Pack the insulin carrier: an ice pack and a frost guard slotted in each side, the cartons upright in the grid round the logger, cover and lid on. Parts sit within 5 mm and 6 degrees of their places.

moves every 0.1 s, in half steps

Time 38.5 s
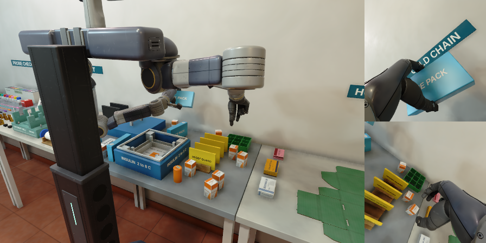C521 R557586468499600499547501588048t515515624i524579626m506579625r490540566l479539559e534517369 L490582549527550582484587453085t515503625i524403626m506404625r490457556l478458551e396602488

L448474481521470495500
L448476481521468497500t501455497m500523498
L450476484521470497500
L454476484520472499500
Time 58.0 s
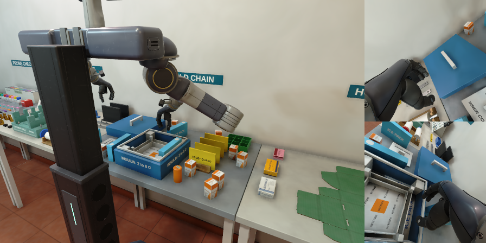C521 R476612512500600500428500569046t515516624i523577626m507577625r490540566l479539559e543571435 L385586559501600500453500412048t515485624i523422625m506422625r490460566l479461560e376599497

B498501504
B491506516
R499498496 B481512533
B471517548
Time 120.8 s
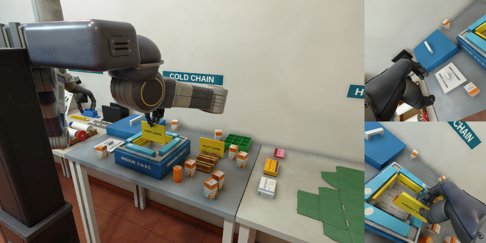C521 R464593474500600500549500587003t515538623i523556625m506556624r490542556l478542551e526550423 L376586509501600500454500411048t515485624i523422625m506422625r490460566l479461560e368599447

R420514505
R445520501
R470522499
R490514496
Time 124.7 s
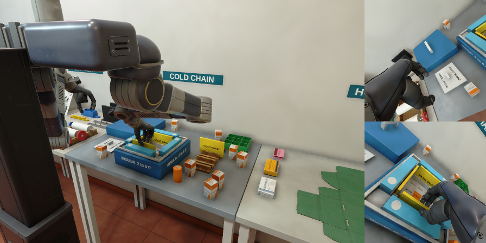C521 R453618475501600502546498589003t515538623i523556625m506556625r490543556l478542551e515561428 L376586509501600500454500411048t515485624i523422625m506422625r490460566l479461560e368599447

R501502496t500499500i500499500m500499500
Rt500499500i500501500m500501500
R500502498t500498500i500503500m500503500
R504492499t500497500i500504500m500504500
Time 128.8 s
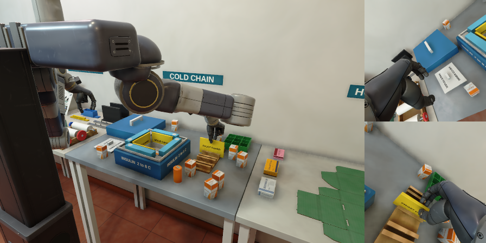C521 R539625497500600500547500588010t516535623i524561625m506560624r490540565l479539559e542551399 L376586509501600500454500411048t515485624i523422625m506422625r490460566l479461560e368599448

Rt500507498i499496499m500496499r500500498l501501498
Rt499500501i500498501m500497501r500500501l500500501
Rt500501501i500497501m500496501
Rt500496501i500497501m500502501
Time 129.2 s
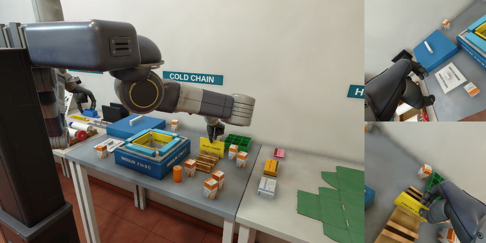C521 R539625497500600500547500588007t515536624i524558626m506557626r490540566l479539560e542551399 L376586509501600500454500411048t515485624i523422625m506422625r490460566l479461560e368599448

Ri500495500
Ri500494500
Ri500494500
Rt500508498i499497498m500495498r500500499l500500499
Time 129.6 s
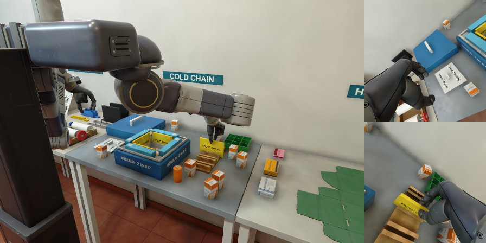C521 R539625497500600500547500588009t515532624i524553626m506560626r490540566l479539560e542551399 L376586509501600500454500411048t515485624i523422625m506422625r490460566l479461560e368599448

Rt501517495i498495497m499491497r500500497l500500497
Rt502522492i498493495m499490495l501500497
Rt502518493i498490495r500500497
Ri498489496m500492497r500500497l501501498
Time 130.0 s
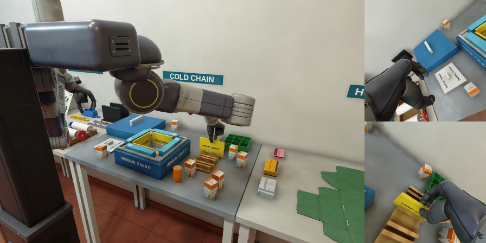C521 R539625497500600500547500588003t515537623i524555625m506555624r490540563l479539557e542551399 L376586509501600500454500411048t515485624i523422625m506422625r490460566l479461560e368599448

Rt502517494i497489496l501500498
Rr500500497l500500498
Rr500500497l500500498
R498496498
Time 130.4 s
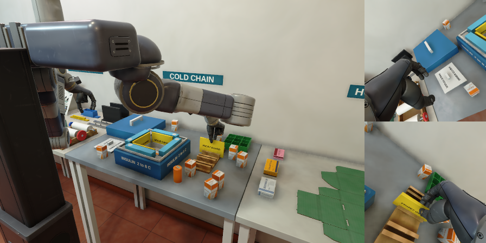C521 R539625497500600500547500588003t515537624i523555626m506555625r490540559l479540554e542551399 L376586509501600500454500411048t515485624i523422625m506422625r490460566l479461560e368599448

R498482498m499493496r500501497l500501498
R498464498
R495438495500496500500
R491418494500492500500r499501499l500501499e513456494
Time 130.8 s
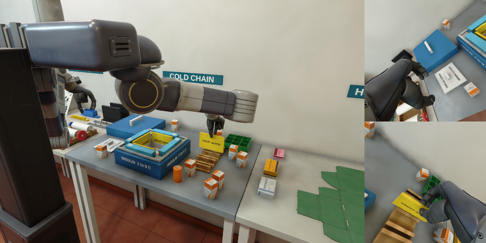C521 R538615497500600500545500589003t515537624i523555626m506555624r490541557l479541552e543548397 L376586509501600500454500411048t515485624i523422625m506422625r490460566l479461560e368599448

R479408493500484500500e516444488
R465410490500476500500
R458430487500470500500r500501499l500501499
R454454486500466500500
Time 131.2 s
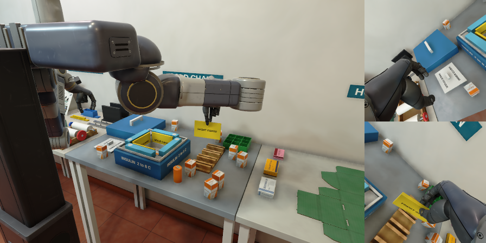C521 R531598495500600500527500596003t515537624i523555626m506555624r490542556l478542551e546538394 L376586509501600500454500411048t515485624i523422625m506422625r490460566l479461560e368599448

R454476486500464500500
R454490486500464500500e501498496
R452496486500464502500e501500496
R452500486500464502500e500504498
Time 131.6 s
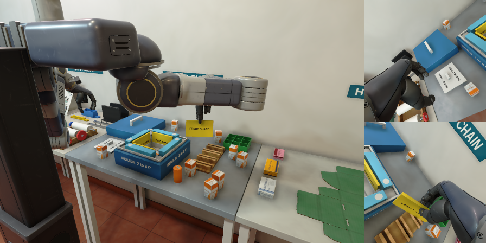C521 R520596492500600500500500600003t515537624i523555626m506555624r490542556l478542551e547537392 L376586509501600500454500411048t515485624i523422625m506422625r490460566l479461560e368598447

R450500486500464500500
R452498486500464500500
R452498486500464500500
R452500486500464500500
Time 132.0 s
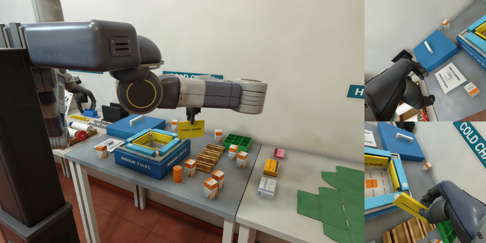C521 R510596490500600500472500596003t515537624i523555626m506555624r490542556l478542551e546539392 L376586509501600500454500411048t515485624i523422625m506422625r490460566l479461560e368599448

R452500486500464502500
R452498486500464502500e496506510
R452498486500464500500
R452498486500464500500
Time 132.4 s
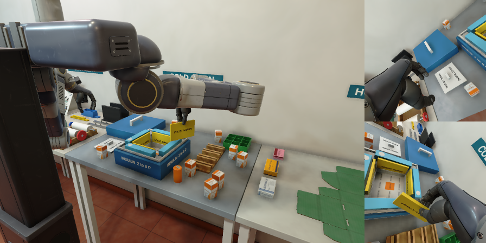C521 R499596487500600500447500585003t515537624i523555626m506555624r490542556l478542551e546541394 L376586509501600500454500411048t515485624i523422625m506422625r490460566l479461560e368599447

R452500486500466500500
R452500486500466500500
R452498486500464500500
R452498486500464500500
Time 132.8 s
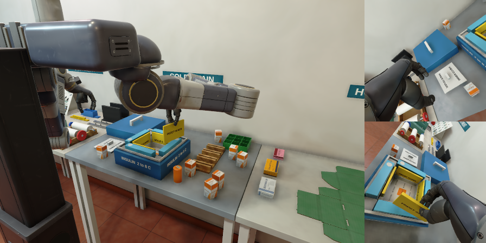C521 R488596485500600500426500567003t515537624i523555626m506555624r490542556l478542551e544544399 L376586509501600500454500411048t515485624i523422625m506422625r490460566l479461560e368599447

R456500487500466500500e488508526
R460500487500470502500e488504526
R469504489500478502500e491504519
R481508493500486500500
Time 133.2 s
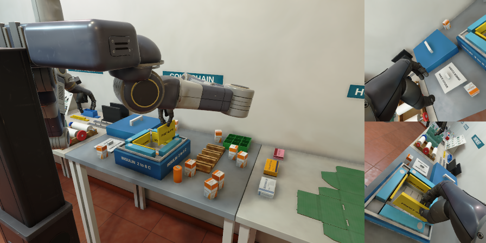C521 R481597483500600500414500551003t515537624i523555626m506555624r490542556l478542551e541545403 L376586509501600500454500411048t515485624i523422625m506422625r490460566l479461560e368599447

R491506494500492500500
R496502497
hold
hold
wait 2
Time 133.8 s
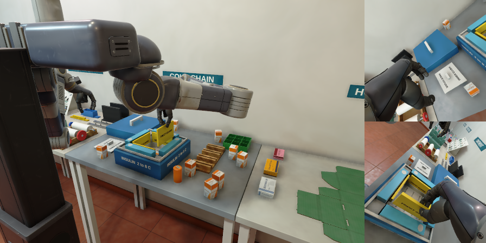C521 R480597483499600500413500549003t515537624i523555626m506555624r490542556l478542551e541546404 L376586509501600500454500411048t515485624i523422625m506422625r490460566l479461560e368599448

R501498496
R503498496
hold
Rt501516494m500492496r500501500
hold
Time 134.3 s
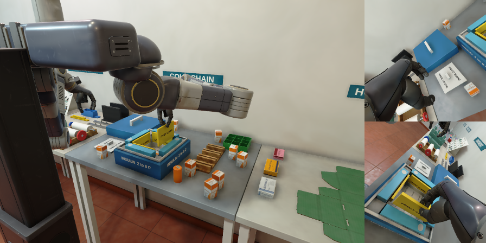C521 R480597482499600500413500549003t515537624i523555626m506555624r490543556l478542551e541546404 L376586509501600500454500411048t515485624i523422625m506422625r490460566l479461560e368599448

hold
R500514502498500502500
R499530506493498503500
R499534506489498504500
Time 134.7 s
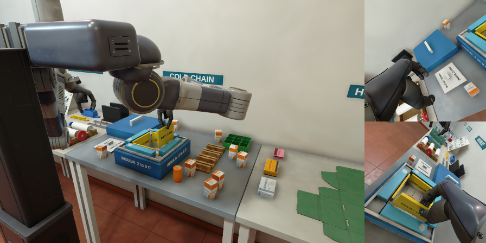C521 R480601483498600497413500549003t514537624i523554625m507555624r490543556l478542551e540548405 L376586509501600500454500411048t515485624i523422625m506422625r490460566l479461560e368599448

R499530504489500506500
R500528502491500505500
R498524500
R502514502
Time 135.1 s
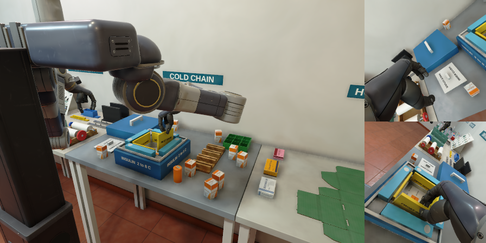C521 R480607484495599491413500549003t514537624i523554625m507555624r490543556l478542551e537552408 L376586510501600500454500411048t515485624i523422625m506422625r490460566l479461560e368599448

R505506507
R501508504504500499500e497500504
R497516495507500497500e503500494
R492524487513500494500
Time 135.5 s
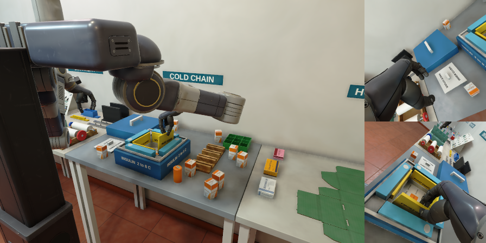C521 R480610485496600493413500549003t514537624i523554625m507555624r490543556l478542551e537552408 L376586509501600500454500411048t515485624i523422625m506422625r490460566l479461560e368599447

R491526480516500490500
R499518484511500494500
R506508491
R505508495
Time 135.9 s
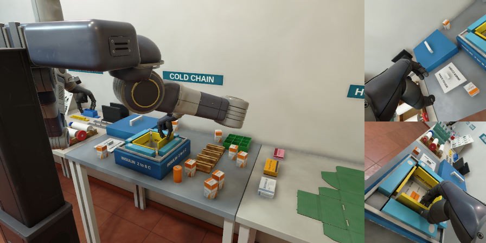C521 R480614483500600501413500549003t514537624i523555625m507555624r490543556l478542551e538555404 L376586509501600500454500411048t515485624i523422625m506422625r490460566l479461560e368599447

R500512498t502516494i499490496m499491495
R498516498
R496514497
R498508498
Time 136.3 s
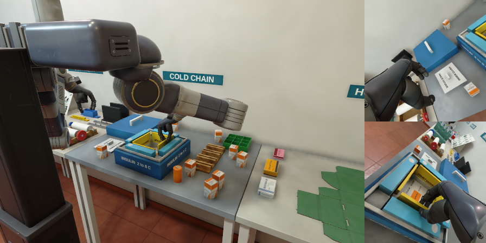C521 R480618483500600501413500549003t515537624i524554625m507555624r490543556l478542551e538557403 L376586509501600500454500411048t515485624i523422625m506422625r490460566l479461560e368599447

hold
hold
hold
R498500498t501509497i499495498m499496498
R498502498t499500500i500499500m500499500
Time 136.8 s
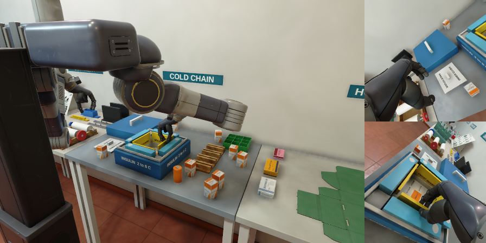C521 R480618483500600501413500549004t515536624i524555626m506555624r490543556l478542551e537557403 L376586509501600500454500411048t515485624i523422625m506422625r490460566l479461560e368599447

R500502498t500499500i500502500m500502500
R500500498t500497500i500503500m500503500
R504486499500502500500t500496500i500504500m500504500
R510470502500506500500t500499500i500499500m500499500
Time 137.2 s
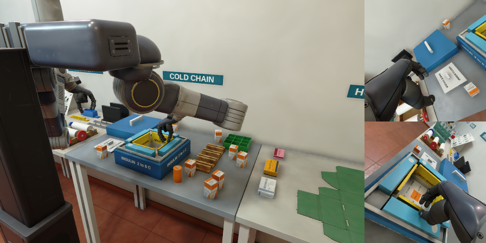C521 R480616483500600501413500550011t515533624i524558626m506559624r490543556l478542551e538557403 L376586509501600500454500411048t515485624i523422625m506422625r490460566l479461560e368599447

R527464506500516500500t500494500i500508500m500506500r500498502l500499502
R545468511500526500500t500497500i500506499m500505500r500497504e517474484
R554480517500532500500t500494501i499509500m500509501r500498507l501498505
R558492519500536500500i500504500m500505501l501497504
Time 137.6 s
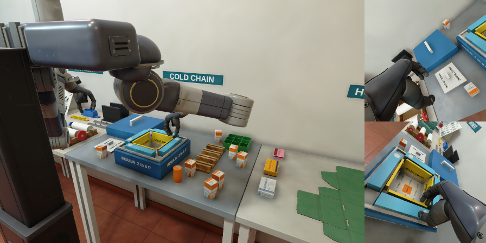C521 R490611486501600500425500566022t515528624i524566625m507565625r490540561l478540555e541552400 L376586509501600500454500411048t515485624i523422625m506422625r490460566l479461560e368599447

R560498520500536500500t500495500i500505500m500505500r500500503l501498505
R560500520500536500500i500503500m500503500r500500502l500499504
R560500520500536500500t500496500i500504500m500504500r500500502e508488489
R560498518500536500500t500497500i500503500m500504500r500500502
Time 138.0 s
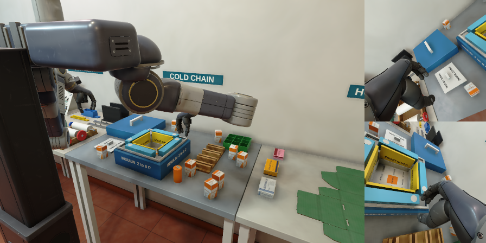C521 R503611491500600500446500584031t515524624i524570625m507570625r490540565l478539559e542550397 L376586509501600500454500411048t515485624i523422625m506422625r490460566l479461560e368599447

R560498518500536500500t500496500i500503500r500500502
R560498520502536500500t500496500i500503500m500503500
R560498520502536498500i500503500m500503500
R560498520500536498500t500496500i500504500m500504500e503482507
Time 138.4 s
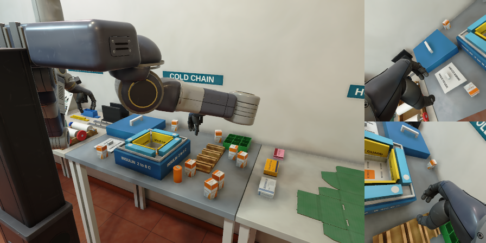C521 R517611496500600500471500596039t514520624i524574625m507574625r490540566l478539559e543549396 L376586509501600500454500411048t515485624i523422625m506422625r490460566l479461560e368599447

R560500520500536500500
R558500519500534500500t501497500i500503500m500503500
R558498519500534500500
R558498518500536498500t500497500i500503500m500503500
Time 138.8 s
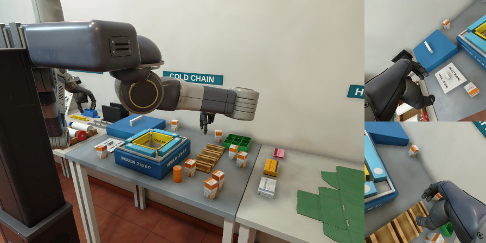C521 R530611500500600500498500600046t515517624i524577625m507578625r490540566l478539559e543546398 L376586509501600500454500411048t515485624i523422625m506422625r490460566l479461560e368599448

R558498518500536498500t500497500
R558498519500536500500t500496500i500503500m500503500
R560498520500536500500i500503500e492488527
R560500518500536500500t500497500i500503500m500503500
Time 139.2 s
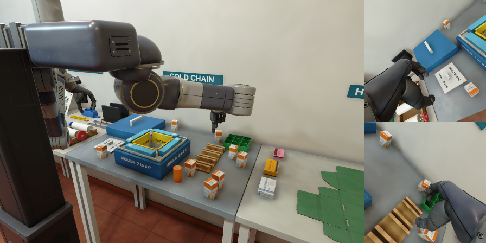C521 R544611505500600499526501597053t515513624i524581625m507581625r490540566l478539559e542544402 L376586509501600500454500411048t515485624i523422625m506422625r490460566l479461560e368599448

R556498519500534498500
R548500516500530498500t500498500i500502500m500502500
R537504512502522498500
R523508506502514500500
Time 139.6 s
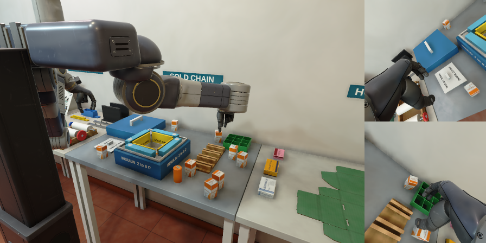C521 R553612508500600500544500590057t515511624i524583625m507583625r490540566l478539559e540544407 L376586509501600500454500411048t515485624i523422625m506422625r490460566l479461560e368599448

R510506500500508500500
R502500498
hold
hold
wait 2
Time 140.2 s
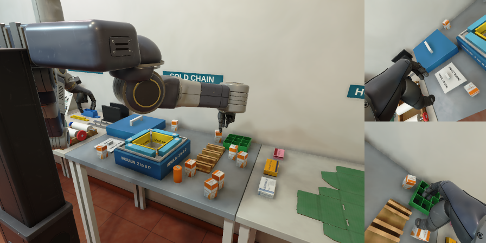C521 R554612509500600500547500588057t515511624i524583625m507583625r490540566l478539559e539544408 L376586509501600500454500411048t515485624i523422625m506422625r490460566l479461560e368599448

B503498500
B512493500
B525486500
B536480500
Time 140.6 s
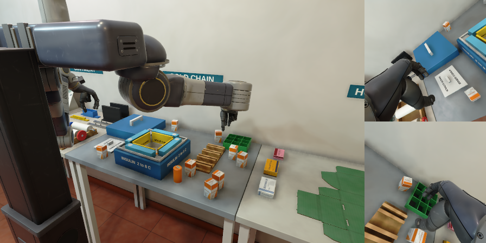C521 R560611512501600500546500589057t515511624i524583625m507583625r490540566l478539559e544544412 L382586513501600501454501411048t515485624i523422625m506422625r490460566l479461560e373599451

B542477500
B542477500
B537480500
B528484500
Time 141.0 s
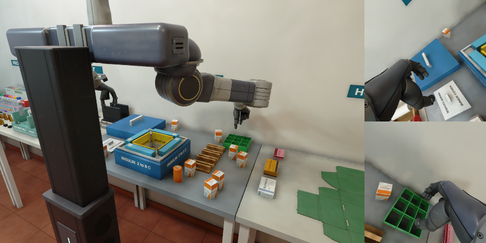C521 R579614525499600499547501588057t515511624i524583625m507583625r490540566l478539559e561544423 L401586526500600500454500411048t515485624i523422625m506422625r490460566l479461560e390599462

B516491500
hold
hold
hold
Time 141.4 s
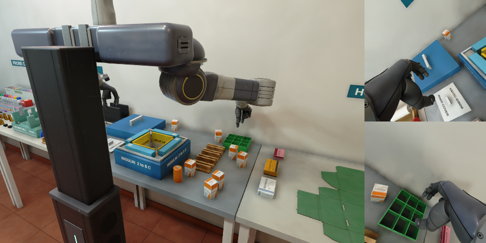C521 R580612525500600500546500589057t515511624i524583625m507583625r490540566l478539559e566544424 L401586526501600500454501411048t515485624i523422625m506422625r490460566l479461560e394599465

hold
hold
hold
hold
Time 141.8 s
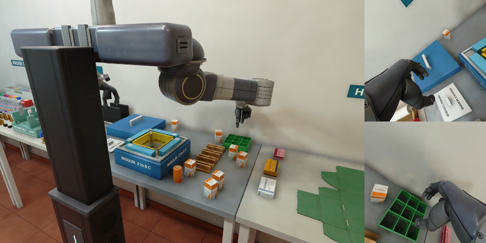C521 R580613526500600499547501589057t515511624i524583625m507583625r490540566l478539559e565544425 L402586527501600500454500411048t515485624i523422625m506422625r490460566l479461560e393599465

R497496495
hold
hold
R500518498
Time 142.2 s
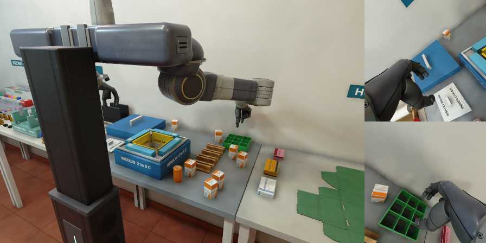C521 R580613526500600500547500589057t515511624i524583625m507583625r490540566l478539559e565544425 L402586526501600500454501411048t515485624i523422625m506422625r490460566l479461560e394599465

R500540498
R498564498
R501578496
R499582496502498500500e475544514
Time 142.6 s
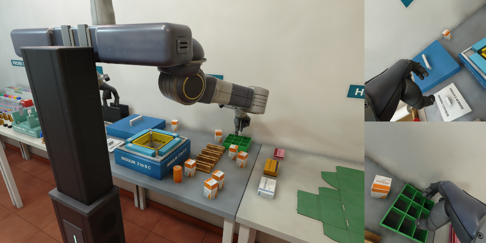C521 R580628526500600499546501589057t515511624i524583625m507583625r490540566l478539559e562552427 L402586527501600500454500411048t515485624i523422625m506422625r490460566l479461560e394599465

R499574496t500503500i500497500m500497500e475536518
R498558498t500505500i500498500m500498500r500500499
R500542498t500503500i500497500m500498500r500499500
R498522498t500505500i500498500m500498500r500500499
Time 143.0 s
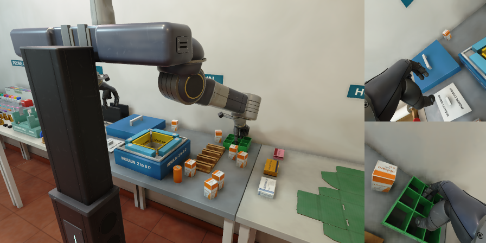C521 R580640525500600500546500589051t515514624i524581625m507581625r490540566l478539559e557558430 L402586527501600500454500411048t515485624i523422625m506422625r490460566l479461560e394599465

Rt500499500i500499500m500499500r500500501
Rt500499500
Rt500503500i500496500m500496500
Ri500495500m500495500
Rt500505500i500495500m500495500
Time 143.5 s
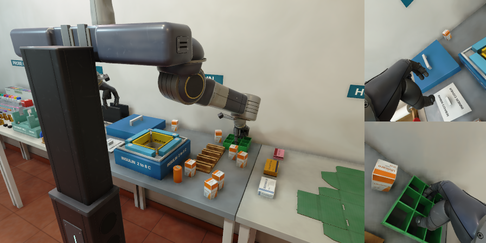C521 R580640525500600500546500589045t515517624i524577626m507577625r490540566l478539559e557559430 L402586527501600500454500411048t515485624i523422625m506422625r490460566l479461560e394599465

Rt500499500i500499500m499500500
Rt500505499i499498499m500498499r500500499
Rt501511498i499495499m500496499r500500497l501501498
Rt501515498i499493499m500494499
Rm500494499r500500497l501501497
Rt501514498i500492499m500493498r500500497
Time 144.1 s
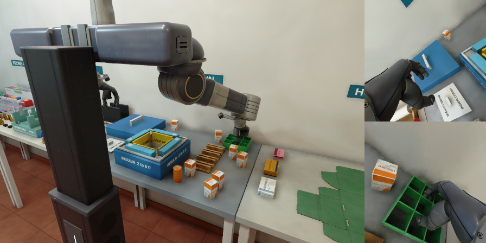C521 R580640526500600500546500589042t515518624i523576625m506576625r490540564l479540557e557559430 L402586527501600500454500411048t515485624i523422625m506422625r490460566l479461560e394599465

Rr500500497l500500498
Rr500500497l500500498
Rr500500497l500500498
hold
Rr500501497l500501498
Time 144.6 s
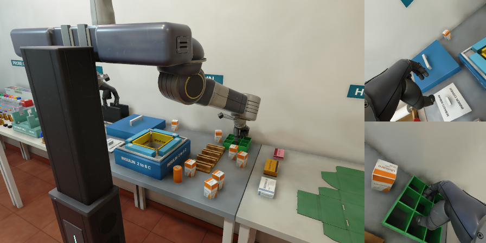C521 R580640526500600500546500589042t515518624i524576625m507576625r490540559l479540554e557559430 L402586527501600500454500411048t515485624i523422625m506422625r490460566l479461560e394599465

R496496497
hold
Rr500501499l500501498
hold
hold
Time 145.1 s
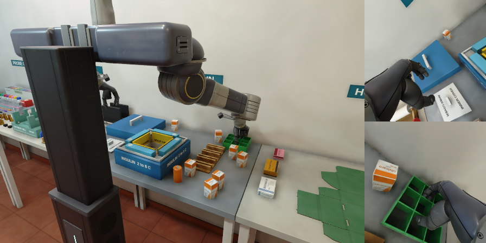C521 R580640526500600500546500589042t515518624i524576625m507576625r490542557l478542551e557559430 L402586527501600500454500411048t515485624i523422625m506422625r490460566l479461560e394599465

R499480496r499501499
R497460495
R493434495500498500500
R483414493500494500500e531454483
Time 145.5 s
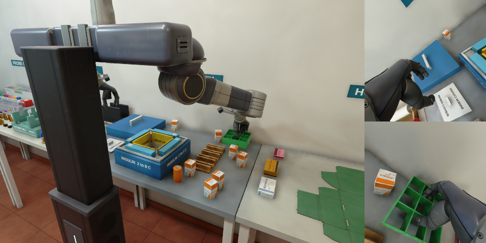C521 R579630525500600500544500590042t515518624i524576625m507576625r490542556l478542551e561555427 L402586527501600500454500411048t515485624i523422625m506422625r490460566l479461560e394599465

R467406489500488500500
R448410481500482500500
R429424476500474500500
R415444472500468500500e518472475
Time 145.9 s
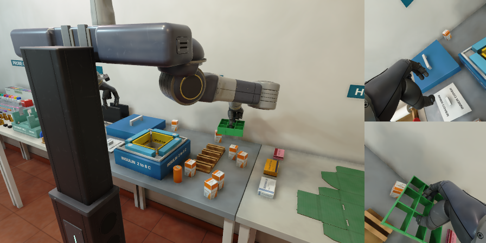C521 R566612522501600501530499596042t515518624i524576625m507576625r490542556l478542551e567545420 L402586527501600500454500411048t515485624i523422625m506422625r490460566l479461560e393599465

R406466470500464502500e513478482
R402482470498464502500e506494489
R400492469498464502500e504500490
R402496470500462500500
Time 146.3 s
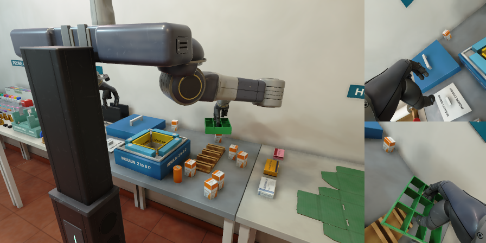C521 R545609515500600500502500600042t515518624i524576625m507576625r490542556l478542551e570542416 L402586527501600500454500411048t515485624i523422625m506422625r490460566l479461560e394599465

R402500470500462500500
R402500470500464502500
R400498469500464502500e496500510
R402498470500462500500e493498517
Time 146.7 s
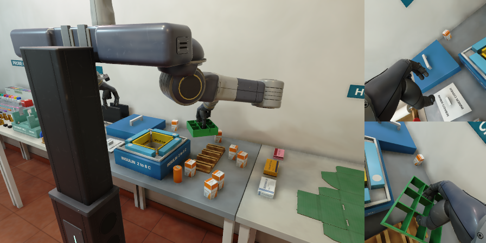C521 R523608509500600500474500597042t515518624i524576625m507576625r490542556l478542551e569543416 L402586527501600500454500411048t515485624i523422625m506422625r490460566l479461560e393599465

R402498470500462500500e491504521
R402500468500464502500e488504526
R402498468500464500500e485502532
R404498470500464500500e482502536
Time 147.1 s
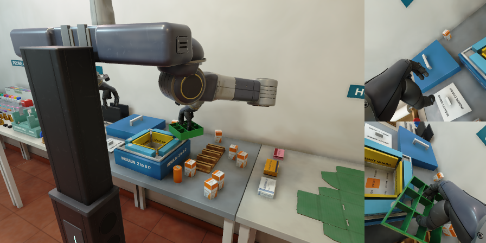C521 R501609503500600500448500586042t515518624i524576625m507576625r490542556l478542551e567544422 L402586527501600500454500411048t515485624i523422625m506422625r490460566l479461560e394599465

R402498470500464502500e477504541
R402498468500464502500
R402498468500464500500
R404498470500464500500
